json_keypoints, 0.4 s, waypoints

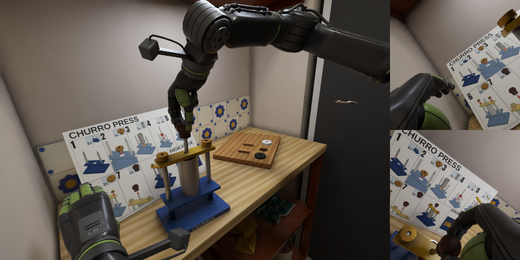R 475 96 276, 1 -2 -100, 96 -26 2, 29, tips 16 23 124, 25 67 125, 7 67 126, -11 43 56, -22 42 51. L 511 319 131, 76 -14 -64, -63 11 -77, 96, tips 15 12 123, 21 -106 124, 4 -106 125, -13 -107 122, -28 -104 102. Base. Camera 143 383 407, 68 -66 -32, -72 -69 -9
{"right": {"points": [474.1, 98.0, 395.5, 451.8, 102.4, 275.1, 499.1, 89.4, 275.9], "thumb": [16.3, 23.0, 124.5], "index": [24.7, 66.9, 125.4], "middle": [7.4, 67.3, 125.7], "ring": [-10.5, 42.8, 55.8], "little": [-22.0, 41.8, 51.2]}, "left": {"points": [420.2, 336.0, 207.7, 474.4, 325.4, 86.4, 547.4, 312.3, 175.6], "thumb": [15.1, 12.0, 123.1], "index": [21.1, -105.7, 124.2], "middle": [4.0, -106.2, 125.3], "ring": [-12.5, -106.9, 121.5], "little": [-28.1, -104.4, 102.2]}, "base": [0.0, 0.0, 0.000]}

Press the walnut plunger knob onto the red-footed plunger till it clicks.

{"right": {"points": [474.0, 96.4, 388.8, 458.0, 100.5, 268.6, 491.5, 91.2, 268.9], "thumb": [19.1, 58.9, 110.5], "index": [21.5, 48.7, 119.5], "middle": [5.9, 47.8, 117.6], "ring": [-10.8, 43.1, 55.3], "little": [-21.3, 40.9, 52.0]}, "left": {"points": [420.0, 336.0, 207.7, 474.2, 325.5, 86.4, 547.2, 312.3, 175.6]}, "base": [-0.2, -0.6, 0.000]}
